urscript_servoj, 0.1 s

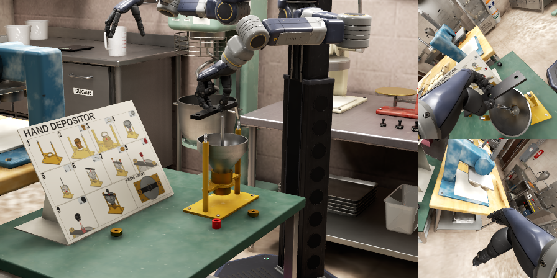R joints 61 95 -62 108 76 -90 45, 483 -238 1197, 0 0 -100, 100 0 0, 96, tips 15 -12 123, 21 106 124, 4 106 125, -13 107 122, -28 104 102. L joints 81 88 -89 80 122 -72 -64, 461 382 1058, 1 -2 -100, -52 85 -2, 22, tips 15 -29 124, 23 -66 125, 6 -66 125, -10 -43 56, -22 -42 50. Torso joints 647. Base. Camera 1233 1873 1419, -44 -86 -26, -89 45 0
servoj([1.0633, 1.6560, -1.0810, 1.8860, 1.3269, -1.5631, 0.7928]) # right
rq_move(0) # right
set_thumb([0.015, -0.012, 0.123]) # right
set_index([0.021, 0.106, 0.124]) # right
set_middle([0.004, 0.106, 0.125]) # right
set_ring([-0.013, 0.107, 0.122]) # right
set_little([-0.028, 0.104, 0.102]) # right
servoj([1.4071, 1.5376, -1.5454, 1.4037, 2.1247, -1.2572, -1.1138]) # left
rq_move(197) # left
set_thumb([0.015, -0.029, 0.124]) # left
set_index([0.023, -0.066, 0.125]) # left
set_middle([0.006, -0.066, 0.125]) # left
set_ring([-0.010, -0.043, 0.056]) # left
set_little([-0.022, -0.042, 0.050]) # left
set_torso([0.647])
set_base([0.000, 0.000, 0.0000])

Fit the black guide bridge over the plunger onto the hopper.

servoj([1.0604, 1.6671, -1.0690, 1.8776, 1.3387, -1.5719, 0.7897]) # right
servoj([1.4200, 1.5617, -1.5426, 1.3525, 2.1732, -1.3294, -1.2071]) # left
rq_move(237) # left
set_thumb([0.017, -0.059, 0.112]) # left
set_index([0.021, -0.050, 0.120]) # left
set_middle([0.005, -0.050, 0.118]) # left
set_little([-0.021, -0.042, 0.050]) # left
set_torso([0.642])
